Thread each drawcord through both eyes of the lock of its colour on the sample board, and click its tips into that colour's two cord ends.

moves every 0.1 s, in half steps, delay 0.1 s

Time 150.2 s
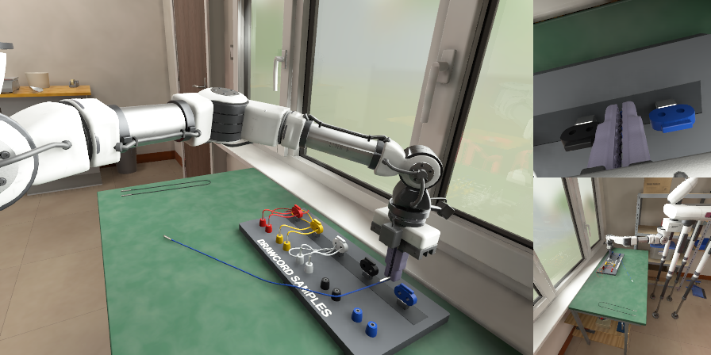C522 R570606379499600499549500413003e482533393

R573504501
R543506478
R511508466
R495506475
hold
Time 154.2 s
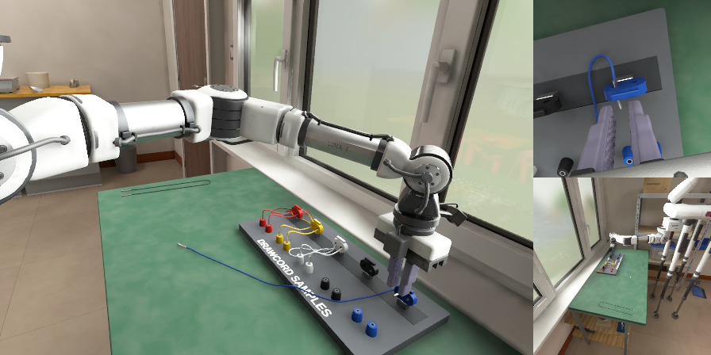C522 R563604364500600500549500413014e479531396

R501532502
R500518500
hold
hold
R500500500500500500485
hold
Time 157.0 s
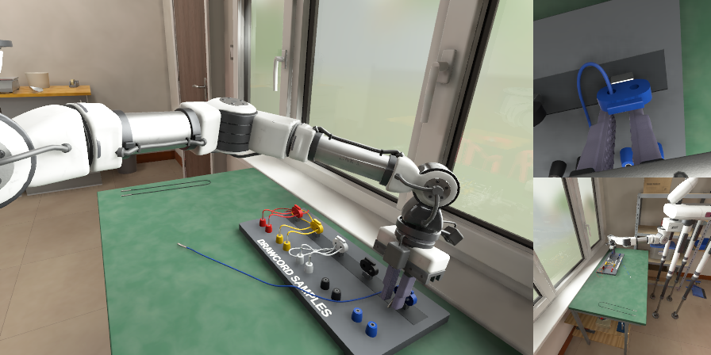C522 R561610364482598490549500413015e486537389

R503500501497500507500
hold
hold
R501500502
R501500502500500500485
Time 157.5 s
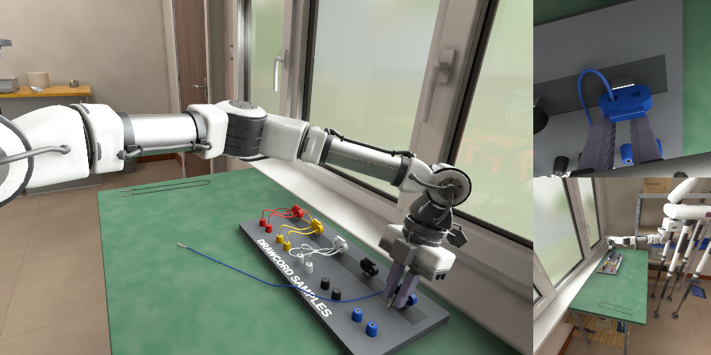C522 R561610364477597487549500413015e487537388

hold
hold
hold
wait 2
R498498501501498497500
R483490492507498488500
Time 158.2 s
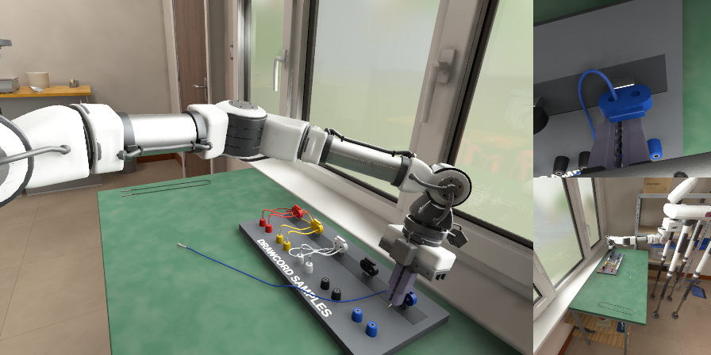C522 R561610364477597487549500413004e487537388

R463482481513500477500
R453476477520502465500
R451472478522500461500
R452472479522500458500e429446546
R455472480523500455500
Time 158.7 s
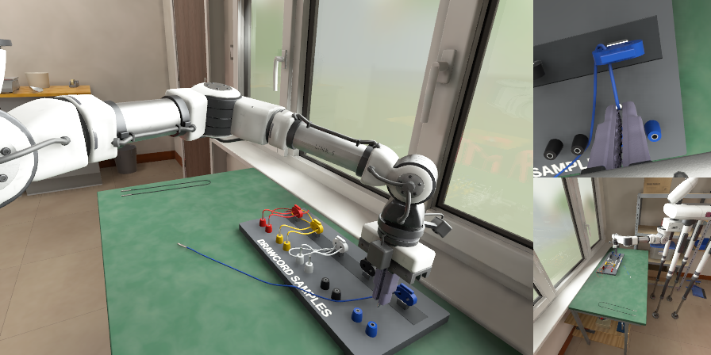C522 R553605360500600501549501413003e473530399

R456472482523500455500
R462478483524500457500
R476496490522502461500
R489510495518502466500e492506503
R497512499510500479500
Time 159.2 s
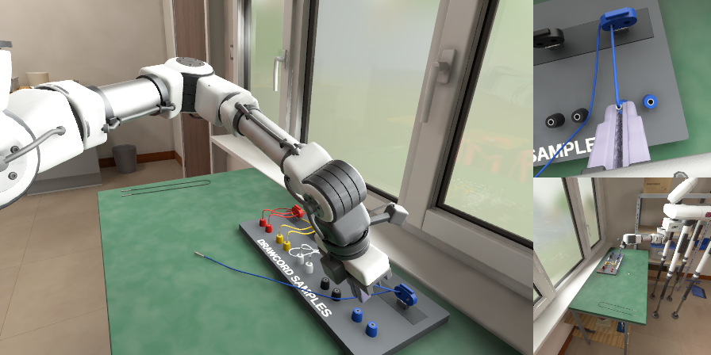C522 R543600356538590522549500413003e461521406

hold
R500500500502500499500
hold
hold
hold
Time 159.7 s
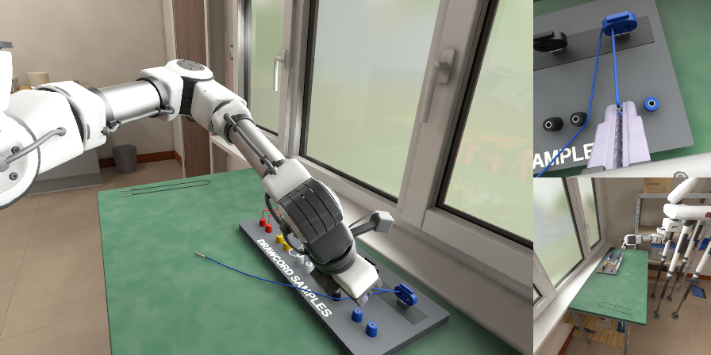C522 R542601356547584526549500413003e461522406

R501506502
R499514503
R499518503
R499516503
R498512501
R498510501
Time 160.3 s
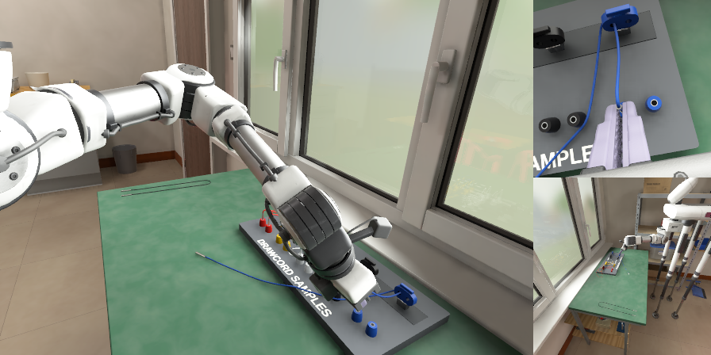C522 R542605356547584526549500413003e461524406

R500508500
R500508500
hold
hold
hold
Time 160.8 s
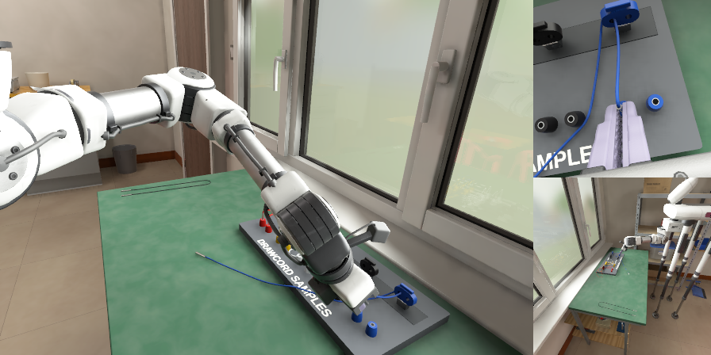C522 R542606356547584527549500413003e461525406

R500510500
R500516500
R500520500e504504499
R500522500
hold
R500512500
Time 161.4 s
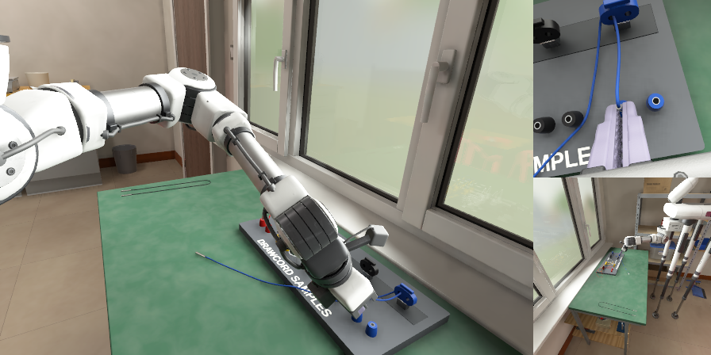C522 R542608356547584527549500413003e462526406

hold
hold
R500506500
R500502500498500501512
hold
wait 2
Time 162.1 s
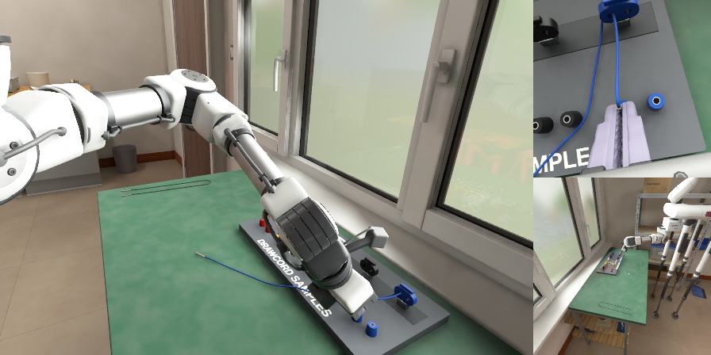C522 R542608356547584527549500413003e461526406

hold
hold
R499494498499500503500
R496474498495500511500
R494452499489500520500
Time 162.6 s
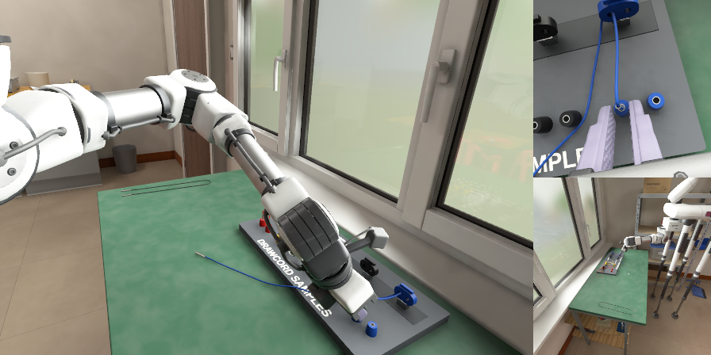C522 R542608356546585526549500413015e462526406

R493442497487500523500
R494444495487500523500e495458496
R495466496491500516500e498474497
Re499490498
hold
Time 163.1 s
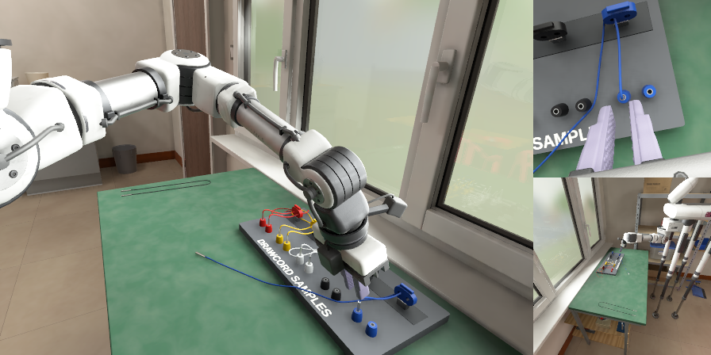C522 R541596355531593517549500413015e460517406

R500500500
R495500503499502503500
R467500522495512513500
R435500544491526526528
R408498560489536534500e410482527
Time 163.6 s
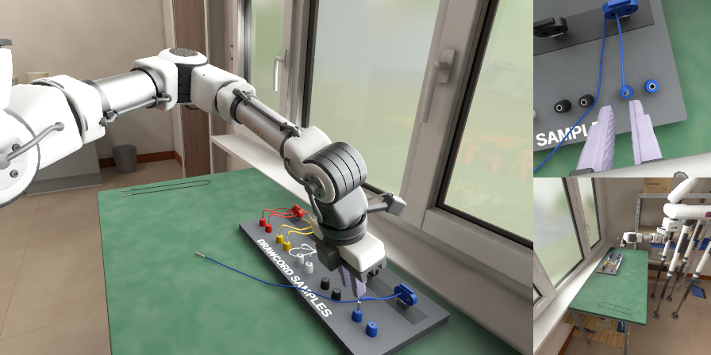C522 R538596357527595515546501411015e457516407

R396498568488542535500e405486524
R391498571490542531500e400492520
R390498572492542524500e394492514
R390500572496544515500e382490508
R391498571498544508500e376490499
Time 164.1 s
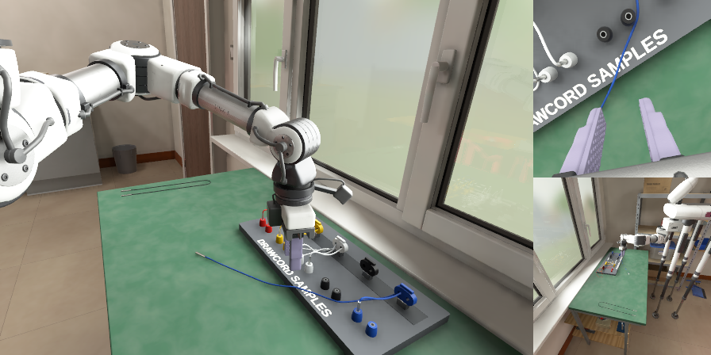C522 R511595374503600501512501401041e431513413

R393498570499542503500e374492489
R395500569501542502500e373494480
R400508566501540502500e381498474
R408516560500538500500e395504470
R419528552500534500500e415510471
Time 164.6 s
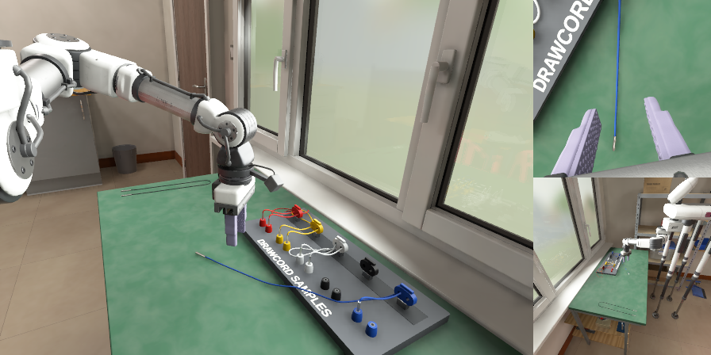C522 R483596393500600500473500404043e398512409

R431540544500528500500e437518475
R447548536500522500500e454522483
R459548528501518502500
R477532516501512502500
R492512506
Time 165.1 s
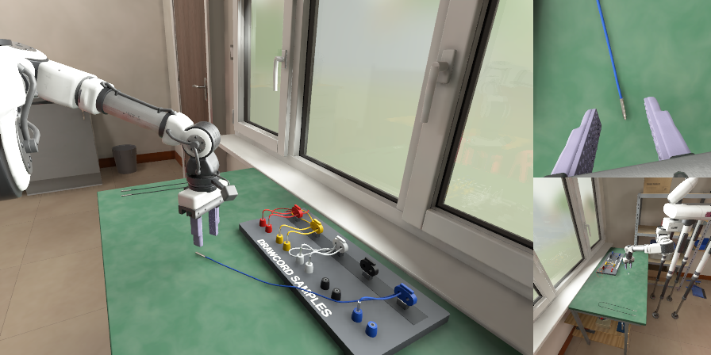C522 R466606404500600500451500413043e381516403

hold
hold
R503520498
R508542497500502500470
R509546499
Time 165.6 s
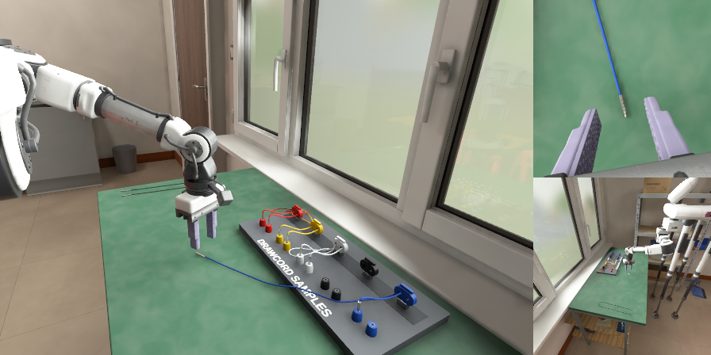C522 R465609404500600500449500414043e381518404

R507538500500502500500
R503528501
R501522497
R502512499
R500504500
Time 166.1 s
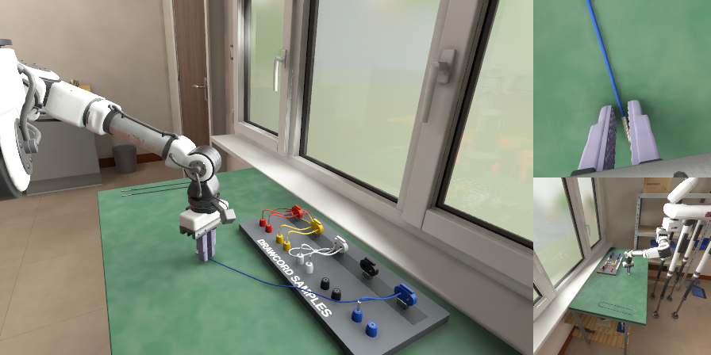C522 R467618404500600500448500415013e384525406

hold
hold
hold
R500500500500500500486
hold
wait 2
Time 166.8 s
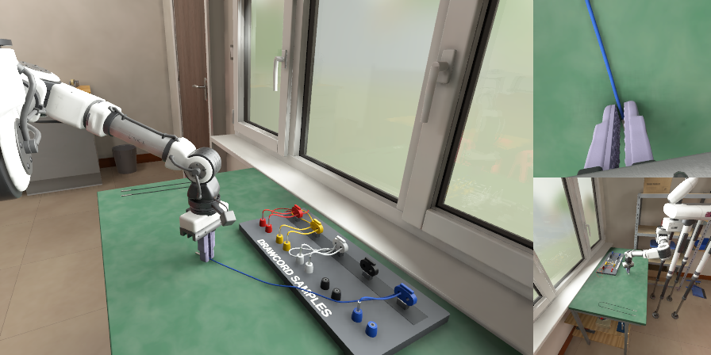C522 R467619404500600500448500415004e384525406

R498494501
R497470502e494476495
R493448504e490460490
R495460503
R498484501
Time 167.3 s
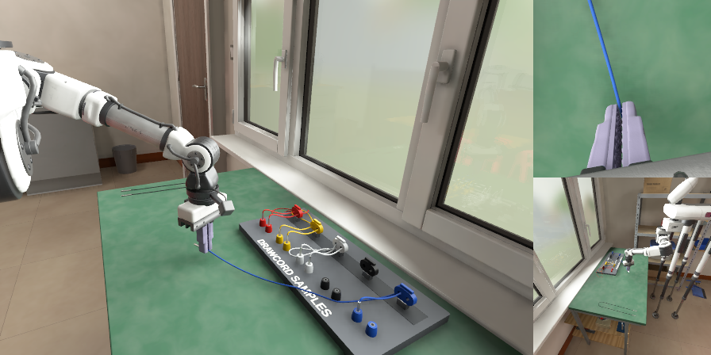C522 R466612405500600500448500415003e383520405

hold
hold
R519498482500490500500
R540496463500480500500
R561494444500470500500
